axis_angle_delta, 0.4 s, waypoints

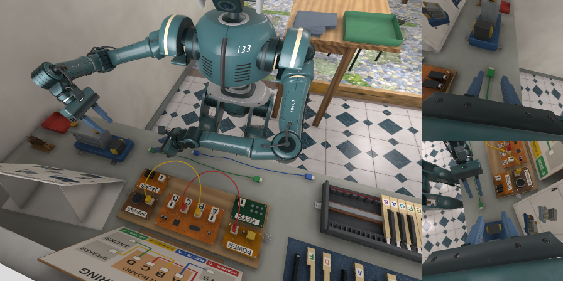R 425 -341 219, 0 50 -87, 100 0 0, 38. L 352 -210 57, -1 -82 -58, -100 0 2, 38. Base. Camera 768 203 770, -56 -24 -79, -34 94 -5

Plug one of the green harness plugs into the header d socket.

right position: 0.0 0.0 0.0
left position: 0.2 -0.8 -0.6; rotation: 0.35 0.37 0.86 0.1; gripper: 3.0
base: 0.0 0.0 0.0
